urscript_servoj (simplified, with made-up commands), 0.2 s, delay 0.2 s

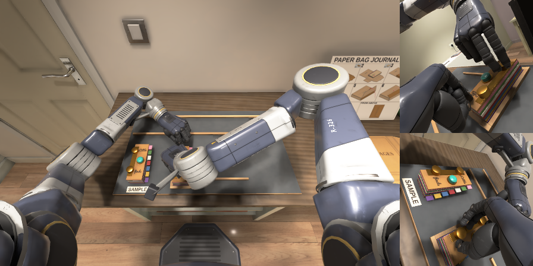R joints 4 89 -108 117 42 -70 89, 324 85 963, 0 -1 -100, 79 61 0, 26, tips 15 26 125, 24 67 125, 6 67 125, -10 41 64, -21 39 58. L joints 26 56 -67 53 116 -104 -96, 427 66 946, -36 -36 -86, 49 71 -50, 0, tips 21 -44 81, 17 -50 125, 6 -44 74, -10 -40 66, -22 -39 59. Torso joints 627. Base. Head 0 54. Camera 107 0 1479, 58 0 -81, 0 -100 0
right: servoj([0.0702, 1.5569, -1.8920, 2.0439, 0.7333, -1.2185, 1.5572])
right: rq_move(185)
right: set_thumb([0.015, 0.026, 0.125])
right: set_index([0.024, 0.067, 0.125])
right: set_middle([0.006, 0.067, 0.125])
right: set_ring([-0.010, 0.041, 0.064])
right: set_little([-0.021, 0.039, 0.058])
left: servoj([0.4612, 0.9855, -1.1709, 0.9320, 2.0181, -1.8236, -1.6786])
left: rq_move(255)
left: set_thumb([0.021, -0.044, 0.081])
left: set_index([0.017, -0.050, 0.125])
left: set_middle([0.006, -0.044, 0.074])
left: set_ring([-0.010, -0.040, 0.066])
left: set_little([-0.022, -0.039, 0.059])
set_torso([0.627])
set_base([0.000, 0.000, 0.0000])
set_head([-0.0008, 0.9438])

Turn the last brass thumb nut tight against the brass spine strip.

right: servoj([0.2154, 1.7605, -2.0078, 1.9694, 1.1120, -0.5456, 0.7418])
right: rq_move(186)
right: set_ring([-0.010, 0.040, 0.066])
right: set_little([-0.021, 0.039, 0.059])
left: servoj([0.4622, 0.9851, -1.1725, 0.9347, 2.0153, -1.8216, -1.6748])
left: set_thumb([0.022, -0.044, 0.081])
left: set_index([0.016, -0.053, 0.125])
left: set_middle([0.006, -0.043, 0.074])
left: set_ring([-0.010, -0.040, 0.067])
left: set_little([-0.022, -0.038, 0.060])
set_torso([0.625])
set_base([0.000, 0.000, 0.0002])
